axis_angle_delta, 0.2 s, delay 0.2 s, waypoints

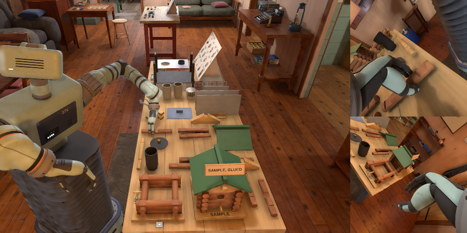R 529 -231 331, 0 0 -100, 71 71 0, 32, tips 13 17 104, 17 62 105, 3 62 105. L 330 378 19, -1 0 -100, -48 88 0, 33, tips 12 -17 105, 18 -62 105, 3 -63 106. Base. Camera 941 -458 836, -40 71 -58, 88 48 0

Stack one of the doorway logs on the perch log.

right position: 0.0 0.0 0.0; rotation: -0.49 -0.19 -0.85 0.3; gripper: 3.2; thumb: 0.0 0.0 0.0; index: 0.0 -0.1 0.0; middle: 0.0 0.0 0.0
left position: 0.0 0.0 -0.3; rotation: -0.30 -0.95 0.04 0.6; gripper: 3.3; thumb: 0.0 0.0 0.0; index: 0.0 0.0 0.0; middle: 0.0 -0.1 0.0
base: 0.0 0.0 0.0
